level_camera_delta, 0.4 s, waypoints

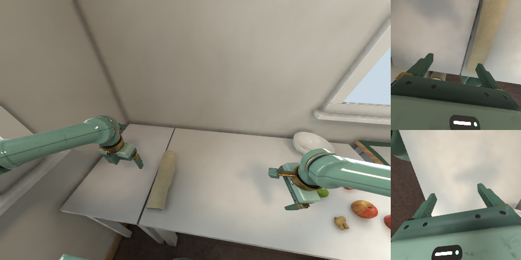R 316 482 204, 3 99 16, -3 -16 99, 98. L -280 468 310, 1 100 8, 98 0 -17, 102. Base. Head 8 42. Camera 659, 0 67 74, 100 0 0

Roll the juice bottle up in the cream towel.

R499485484501503500512 L481481459507511500508 B500500500 E501500
